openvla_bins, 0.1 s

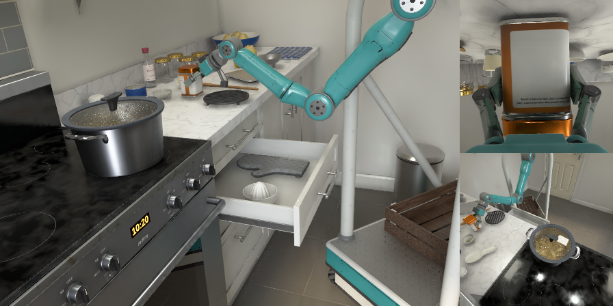R -153 -295 1732, -68 43 59, -45 39 -80, 73. Camera 1385, -8 -91 -40

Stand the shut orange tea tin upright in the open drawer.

134 122 119 127 122 124 169
